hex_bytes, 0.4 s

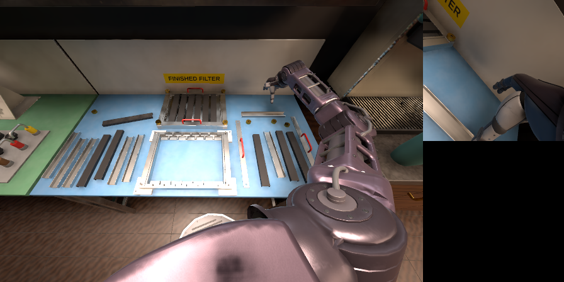R 283 452 583, 9 99 4, -9 -3 100, 81, tips 13 -11 103, 20 89 104, 5 90 105, -9 33 56, -18 32 50. Base. Head -20 56. Camera 574, 0 83 56, 100 0 0

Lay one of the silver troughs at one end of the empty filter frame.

7F17B97EE8578E28CB000800800800800800800800800800800800800800800800800800800800800
